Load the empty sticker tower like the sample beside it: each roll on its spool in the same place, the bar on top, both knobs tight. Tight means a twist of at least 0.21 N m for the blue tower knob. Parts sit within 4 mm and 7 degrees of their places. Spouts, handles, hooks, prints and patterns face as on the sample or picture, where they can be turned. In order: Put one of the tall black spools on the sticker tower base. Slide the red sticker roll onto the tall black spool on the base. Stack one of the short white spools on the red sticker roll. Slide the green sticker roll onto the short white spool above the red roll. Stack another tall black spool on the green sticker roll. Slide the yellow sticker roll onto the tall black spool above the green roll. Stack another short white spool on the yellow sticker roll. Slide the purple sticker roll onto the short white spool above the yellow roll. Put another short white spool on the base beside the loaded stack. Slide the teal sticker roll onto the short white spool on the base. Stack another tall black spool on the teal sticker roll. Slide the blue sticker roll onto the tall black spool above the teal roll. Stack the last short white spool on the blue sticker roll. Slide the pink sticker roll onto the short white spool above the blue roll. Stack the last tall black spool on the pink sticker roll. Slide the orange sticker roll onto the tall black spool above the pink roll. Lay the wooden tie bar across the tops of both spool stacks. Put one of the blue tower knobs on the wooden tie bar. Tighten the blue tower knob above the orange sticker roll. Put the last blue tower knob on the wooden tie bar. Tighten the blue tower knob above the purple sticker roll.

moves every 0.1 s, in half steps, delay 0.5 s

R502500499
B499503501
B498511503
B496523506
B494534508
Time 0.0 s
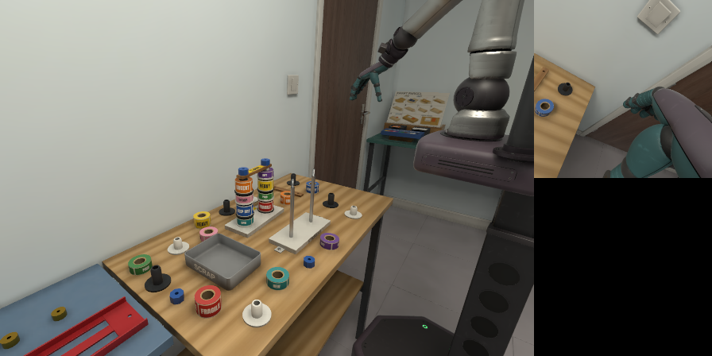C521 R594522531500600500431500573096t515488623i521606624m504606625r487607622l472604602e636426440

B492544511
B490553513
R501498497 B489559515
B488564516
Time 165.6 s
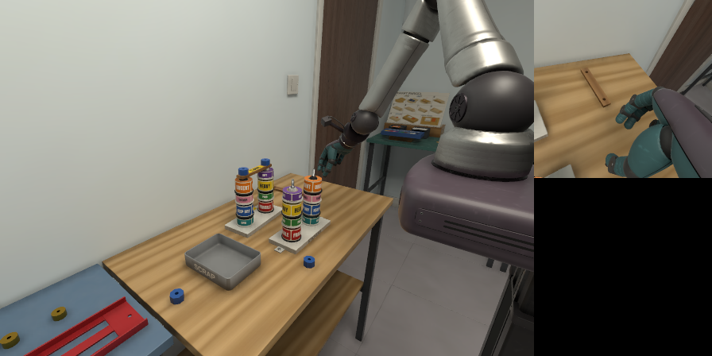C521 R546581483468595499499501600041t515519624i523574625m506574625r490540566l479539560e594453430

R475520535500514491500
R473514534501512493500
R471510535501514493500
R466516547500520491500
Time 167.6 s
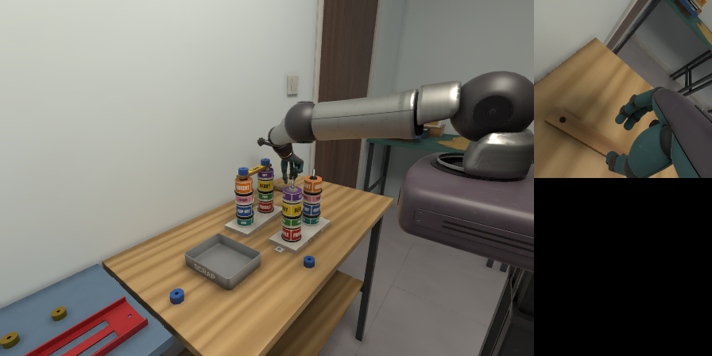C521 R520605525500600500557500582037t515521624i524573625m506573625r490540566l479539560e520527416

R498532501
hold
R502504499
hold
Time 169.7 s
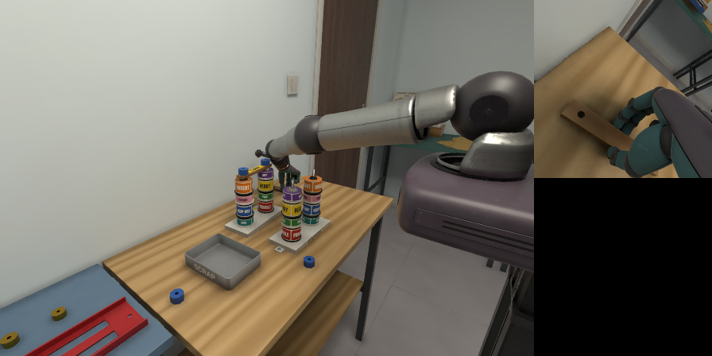C521 R517618527500600500557500582022t516527624i524564625m506564625r490540565l479539558e527536422

Rm499489496r500501497l500501498
R502496499
R509480495500492500500e485494483
R515462490500484500500r499501499l500501499e467474467
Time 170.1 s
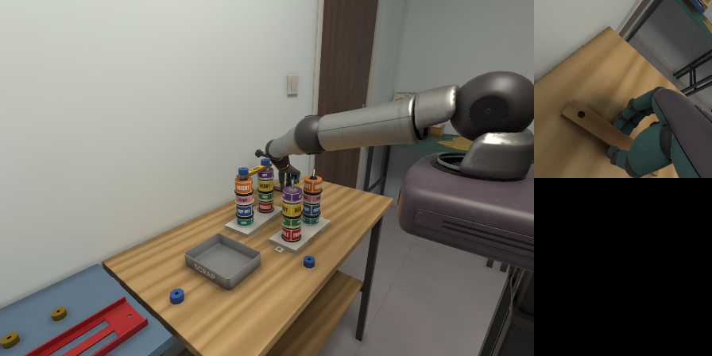C521 R517618527500600500557500582021t515528624i523564625m507563625r490540561l479539555e527536422

R526436480500474500500
R532418470501466502500
R537404458500460500500r500501499l500501499
R538400447500456500500
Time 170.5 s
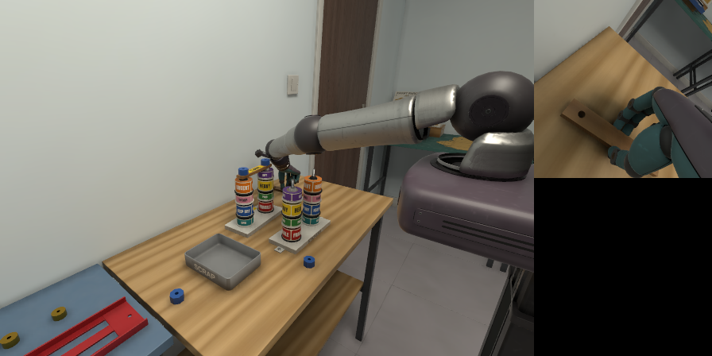C521 R517617527500600500557500582021t515528624i523564625m506563626r490541558l479540552e527536422

R538400435499452498500e490330472
R536404427499452498500e517314480
R532410418499452498500
R527416414499452498500
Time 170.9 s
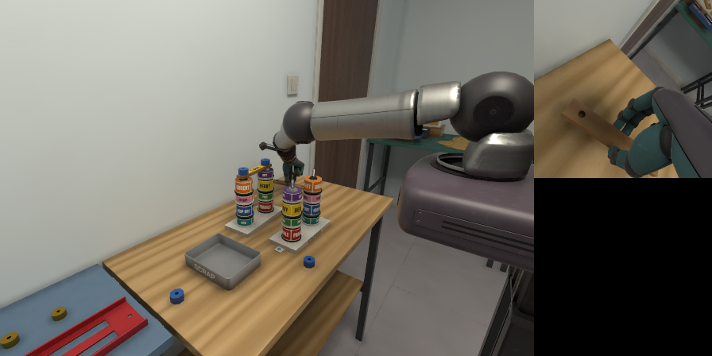C521 R521606524499600500543500590021t515528624i523564625m506563626r490542557l478541552e519527415

R522422408499452498500
R518428405499452498500
R512434406499454498500
R508438408500456500500
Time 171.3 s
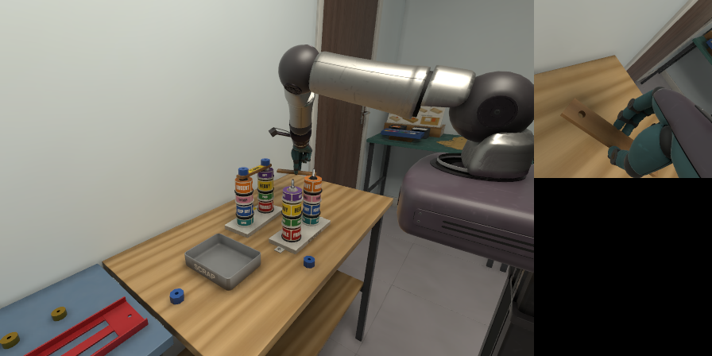C521 R527589513499600500516500599021t515528624i523564625m506563626r490542556l478542551e516498409

R503440406500456500500
R502440400500454500500
R498442393500452500500
R496446387498452501500
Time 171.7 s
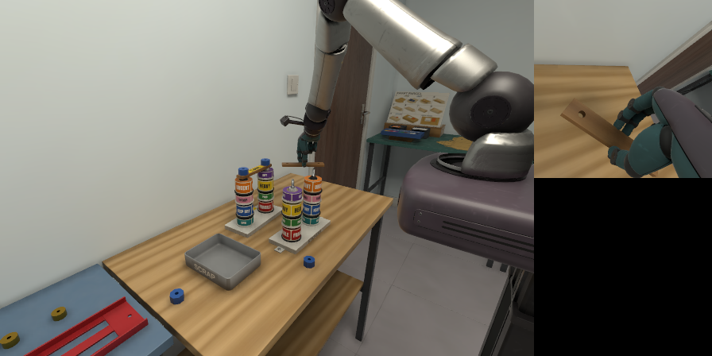C521 R531576496500600500488500599021t515528624i523564625m506563626r490542556l478542551e536462410

R490454386498452501500
R482464383498452501500
R472476390498454501500
R466490400498458501500
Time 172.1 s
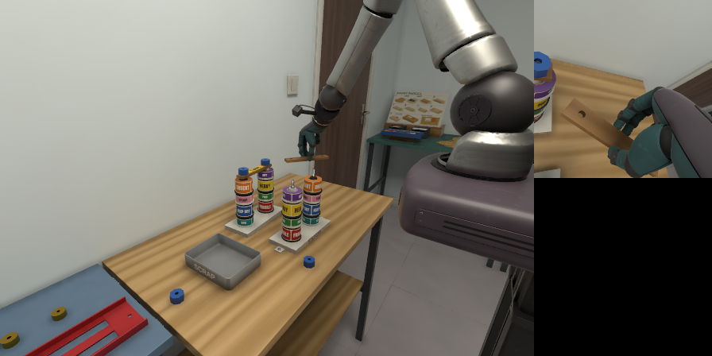C521 R532565480500600501463500593021t515528624i523564625m506563626r490542556l478542551e568443412

R463500420498464501500
R467508441498472501500
R476508463498482501500
hold
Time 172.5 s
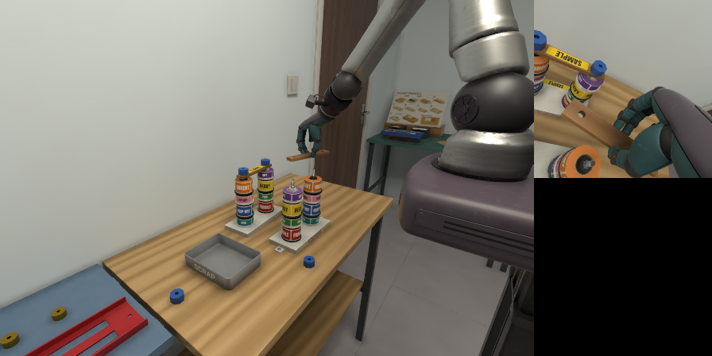C521 R529558460500600501438499578021t515528624i523564625m506563626r490542556l478542551e584435404

hold
hold
hold
R511518494502496499500
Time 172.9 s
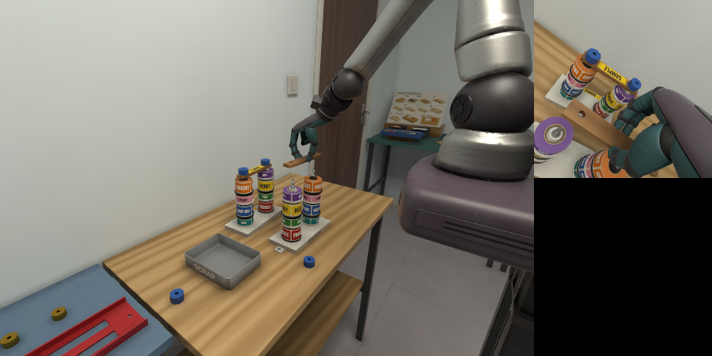C521 R523558446500600501423500564021t515528624i523564625m506563626r490542556l478542551e590434403

R515534490502492499500
R515538490
R508530494503496501500t500520494i500491497m499489495r500501499
R504520498
R501516497
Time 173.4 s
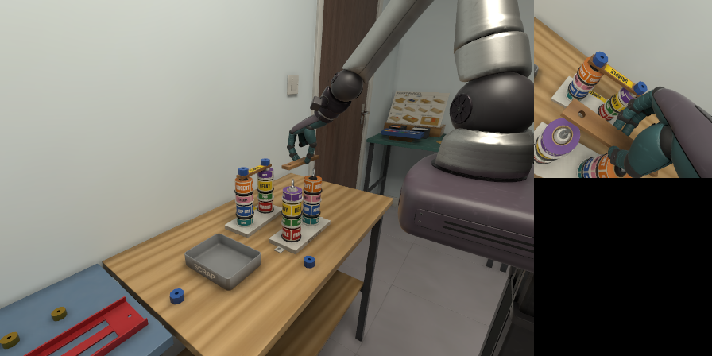C521 R522558445500600500421500562021t515528624i523564625m506563626r490542556l478542551e590435404

R502514499
R502516499
R502520499
R502524499
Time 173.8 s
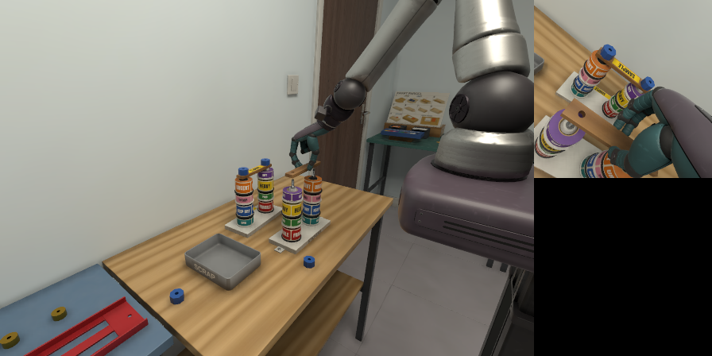C521 R524564444500600501419500559021t515528624i523563625m506563626r490543556l478542551e594439412

R504524498
R502524499
R502516499
hold
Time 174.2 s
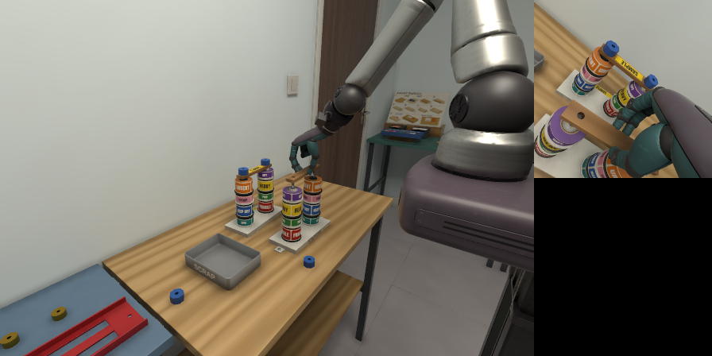C521 R524567444500600502419499559021t515527624i524563625m506563625r490543556l478542551e594441416

R502504499
hold
hold
R502498499t501516496i499494499m500492497
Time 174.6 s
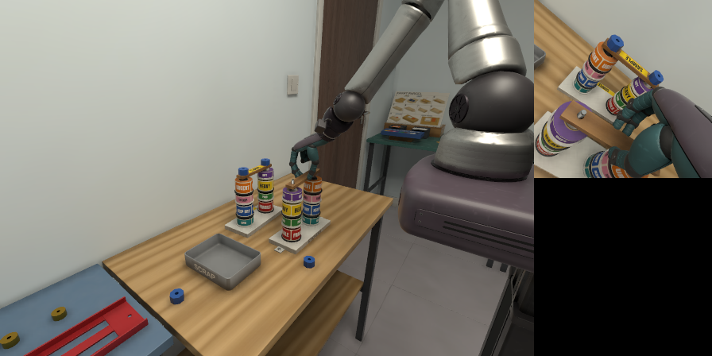C521 R524571444500600502419499559021t515527624i524563625m506563625r490543556l478542551e594445421

Rt500505499i499498500m500497499
Rt500499500i500501500m500501500
R501496497t500497500i500503500m500503500
R498480496t500495500i500505500m500505500
R493462490t500499500i500502500m500503500r500499502l500499501
R472452472t500494500i500507500m500509500
R447454451i500507500m500508500r500498506l501498505
R422472432i500507500r500499504l501499503
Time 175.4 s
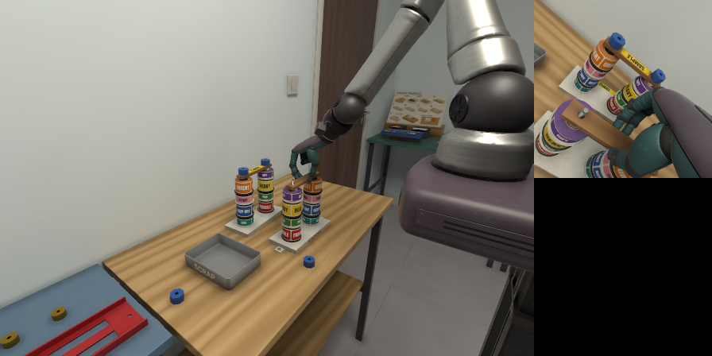C521 R524572444500600502419499559023t515526624i524564625m506564626r490543556l478542551e595446422

R408490422498498501500l501499505e412488465
R402510416r500500502l500499504e408506487
R401522414l500499504e405520500
R403528413r500500502l500500502e403528505
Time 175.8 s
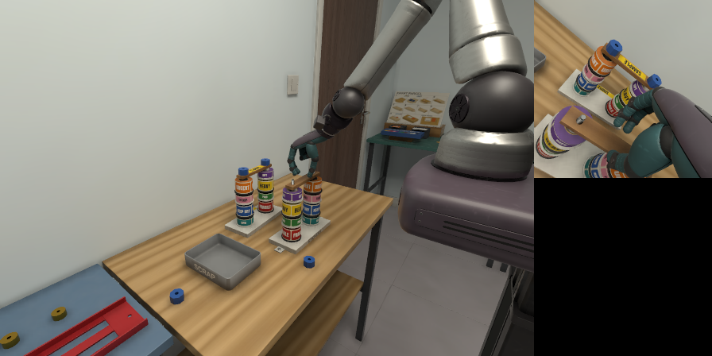C521 R523567442500600502419499559032t515522624i524569625m506569626r490542557l478541552e592441416

R403530413500498500500r500500502e403536505
R403530413r500500502e404540502
R404530415r500500502e405544500
R404530415e405548495
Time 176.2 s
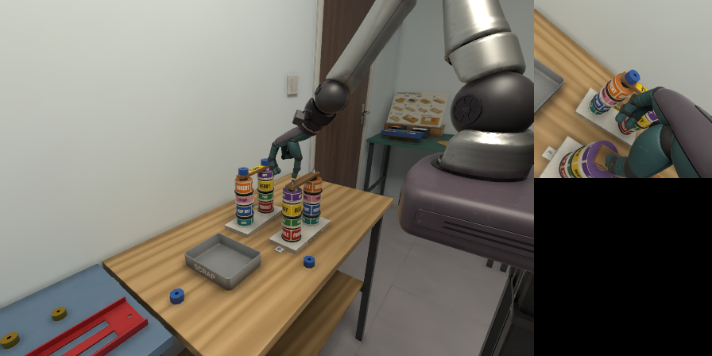C521 R507564430500600501419499558043t515518624i524576625m506576626r490541562l479539557e578438408

R404532415500498500500r500499501
R404536415
R407540416
R410548418498498501500
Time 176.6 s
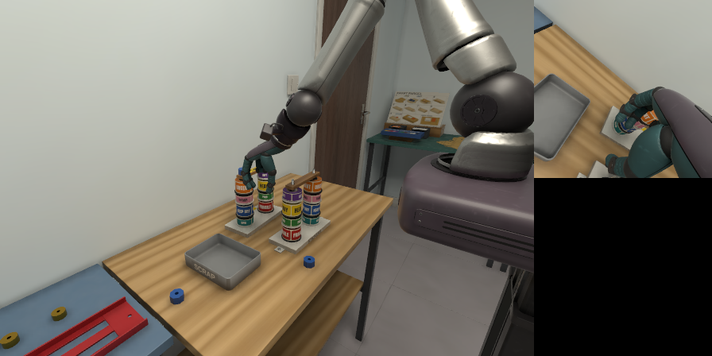C521 R490570415500600501418499558043t515518624i524576625m506576626r490541564l478539559e561444409

R414558421
R421570426e413588475
R430580430e418596473
R445586443
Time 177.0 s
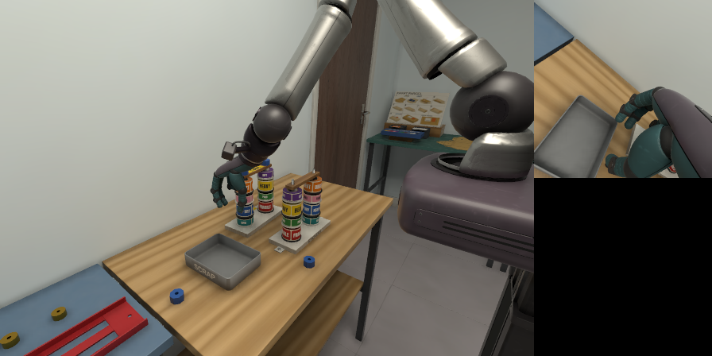C521 R472576399501600501418500557043t515518624i524576625m506576626r490540566l478539559e544452407

R461586455
R478572471
R488554481
R495530491499498503500
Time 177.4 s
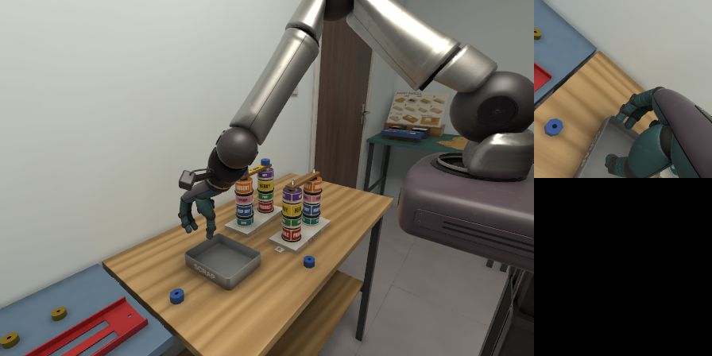C521 R456586385501600500417501556043t515518624i524576625m506576626r490540566l478539559e528465402

hold
hold
R503498501500500500500
hold
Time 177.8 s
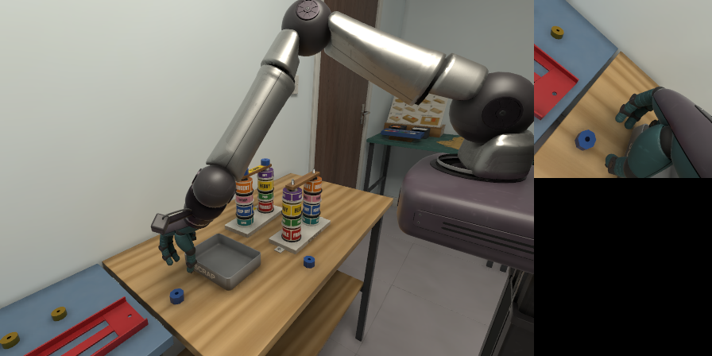C521 R448601376501600500417501556043t515518624i524576625m506576626r490540566l478539559e517480398

hold
R498518492
R495538487t500505500i499495500m501494500
R493554483
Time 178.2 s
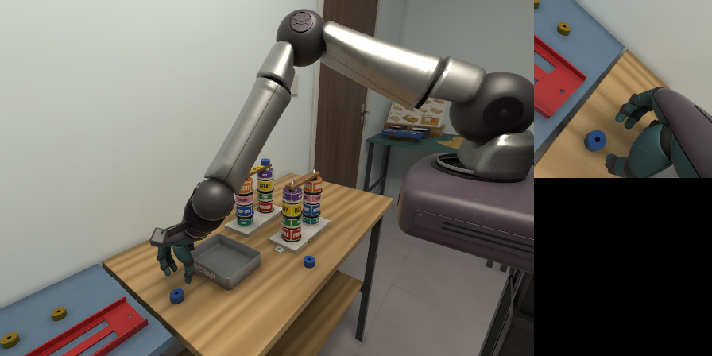C521 R447605375500600500417500556043t515518624i524576625m506576626r490540566l478539559e515484397

R494556485t500505500i500495500m500494500
R497544490t500504500i500495500m500494500
R499530494t500504500i500495500m500494500
Rt500504500i500495500m500494500
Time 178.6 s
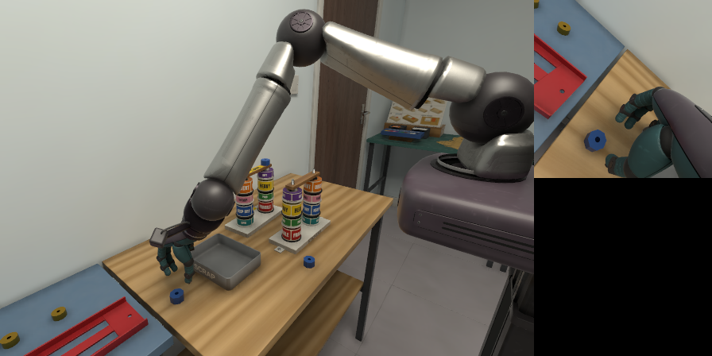C521 R447606375500600500417500556043t515518624i524576625m506576626r490540566l478539559e515484397

Rt500501500i500495500m500494499
R503500501t500503500i500499500m500498499
Rt501509498i499497499m500497498r500500499l501500499
Rt502516496i499495498m499495497r500500497l501500497
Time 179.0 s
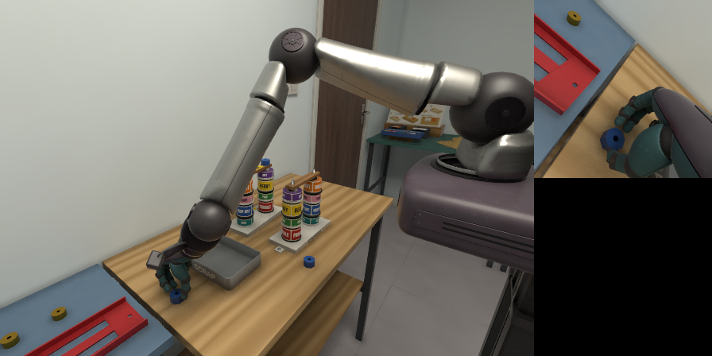C521 R446615372501600500417500556030t515523624i524570625m506568626r490540566l478539559e511493394

R504496503t502517495i499493498m499493497
R508480507500494500500t501516496i499492498m500492498r500500497l501500497
R513460516501486502500i499491498r500500497
R522434529501476502500r500500497l500500498
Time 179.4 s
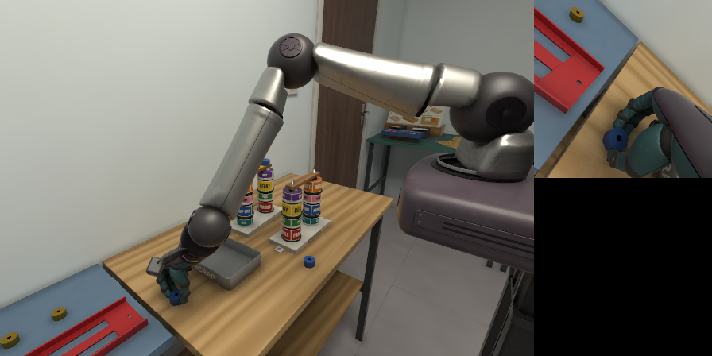C521 R445617372500600500417500556025t515524625i524566626m507563626r490540566l478539559e510494393

R531416538500470500500r500500497l500500498e547418548
R542404550500464500500
R552400556500460500500m499493497r500501497l500501498
R562404563500458500500
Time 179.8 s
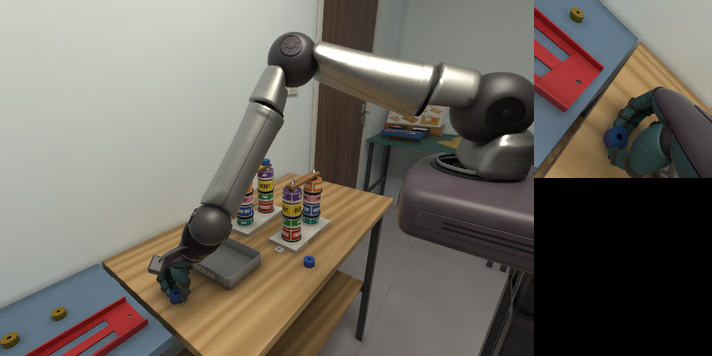C521 R446616373500600500416500554022t515527624i524566625m506563625r490540562l479539556e511494394

R568410566499458498500
R575418571499458498500r499501499l500501499
R581424573499458498500
R587432576500456500500
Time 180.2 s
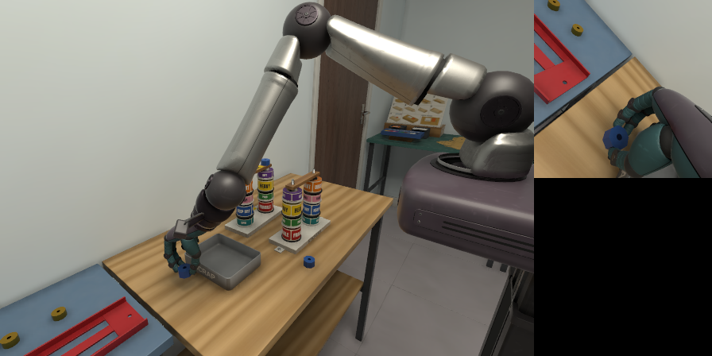C521 R451601380500600501407499538022t515527624i524565625m507563626r491540559l479540553e518480401

R590440577500456500500r500502499l500501499
R592448581500458500500
R593452580499458498500
R595454579499458498500e611476532
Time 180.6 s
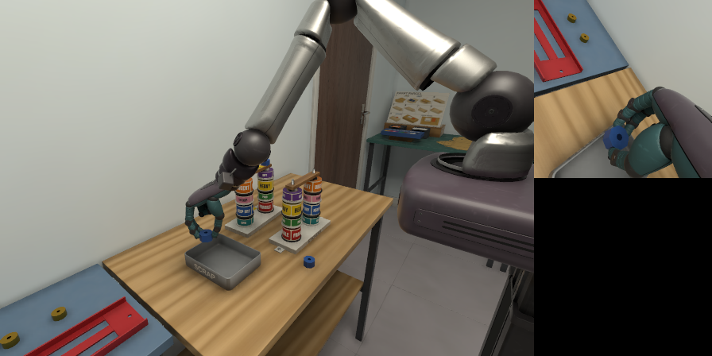C521 R462586391500600501401500513022t515527624i524565625m506562625r490541557l478541552e534463410

R596454581497458499500e606480522
R593454580498458501500
R594454582498458501500
R593454580500458500500
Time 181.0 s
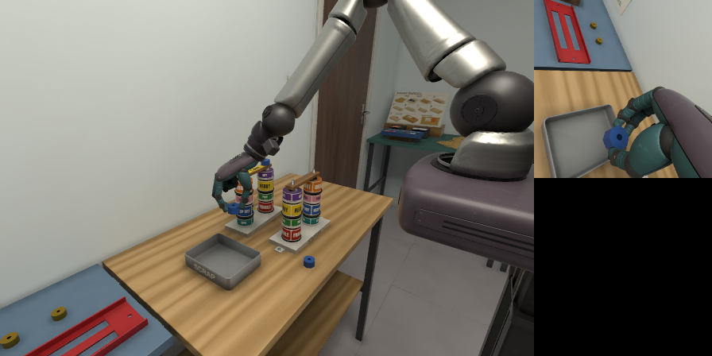C521 R478575405500600501401500486022t515527624i524565625m506562625r490543556l478542551e555454420

R594458582499458498500
R594460582499458498500
R595464584499458498500
R595470584500458500500
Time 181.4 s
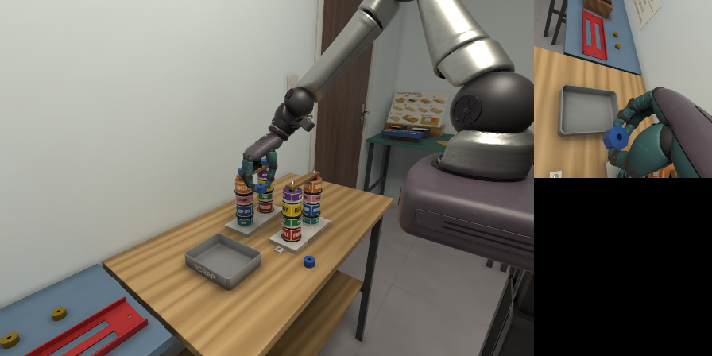C521 R494567419499600500408500461022t515527624i524565625m506562625r490543556l478542551e575450425

R595478584500458500500
R588488578500460500500
R579494569499464498500
R560502555499472498500e506520520
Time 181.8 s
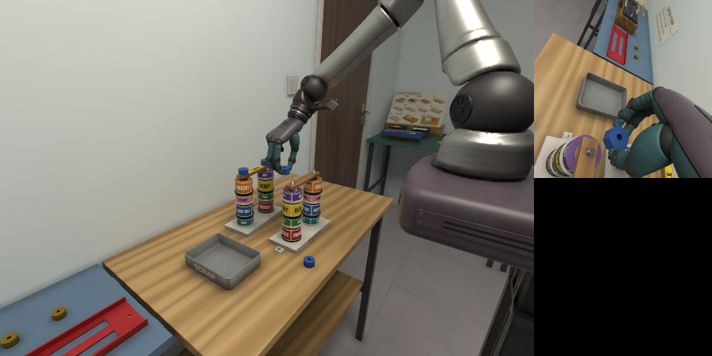C521 R511560434500600500421500439022t515527624i524565625m506562625r490543556l478542551e588449425

R543504539501480497500e501516515
R524504521e498510510
Re500504504
hold
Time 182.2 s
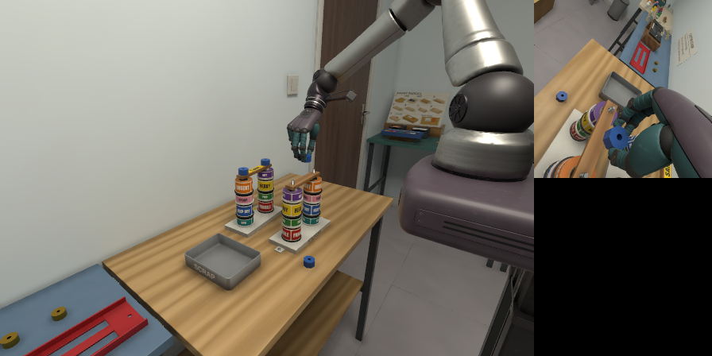C521 R527556448499600500438500421022t515527624i524565625m506562625r490543556l478542551e596451428

R499500498500500500500
R499500498
R499502498
R496518497
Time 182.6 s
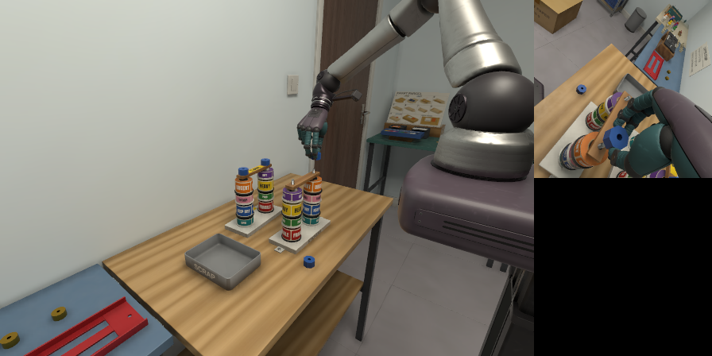C521 R534557455500600500448500415022t515527624i524565625m506562625r490543556l478542551e598455431

R492534497
R492540497
R496534500
R499526498
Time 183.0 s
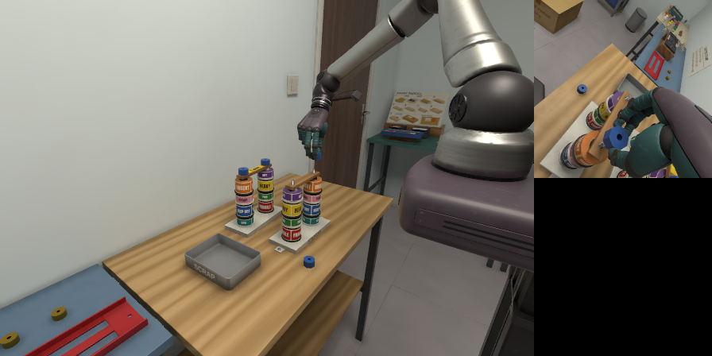C521 R534557455500600500448500415022t515527624i524565625m506562625r490543556l478542551e598455431

R501520497
R503518496
R501518497
R501514497
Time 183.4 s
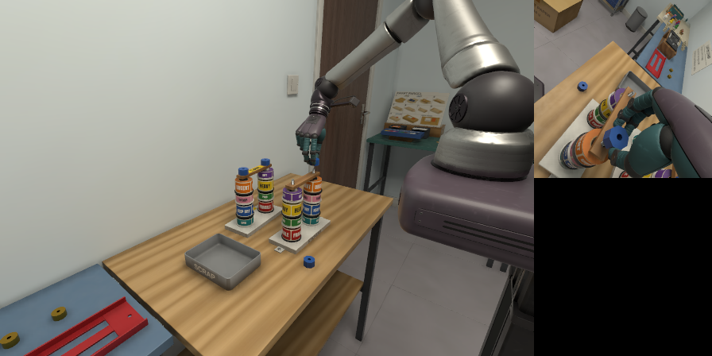C521 R533563455500600500448500415022t515527624i524565625m506562625r490543556l478542551e596457434

R501508497
R501504497i498491497m500494498
hold
hold
